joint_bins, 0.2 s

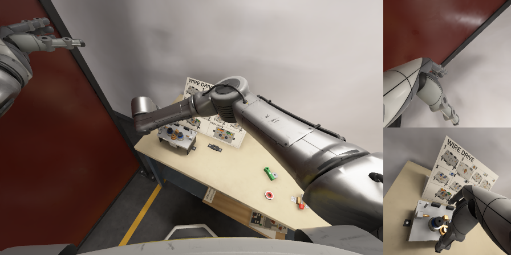R joints 80 3 -99 71 61 -94 145, 643 88 161, 0 0 -100, 59 -81 0, 71, tips 9 -10 133, 17 108 136, 7 47 81, -11 43 71. L joints 25 73 12 144 -147 77 -41, 552 291 635, 83 -56 -10, -56 -82 -7, 104, tips 9 10 133, 25 -112 135, 6 -113 135, -11 -113 131. Torso joints 889. Base. Camera 131 0 781, 62 -4 -78, -5 -100 0

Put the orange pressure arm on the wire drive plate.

121 128 138 126 117 121 123 176 128 128 128 128 128 128 128 128 128 128 128 128 128 128 128 128 128 128 128 255 128 128 128 128 128 128 128 128 128 128 128 128 128 128 128 128
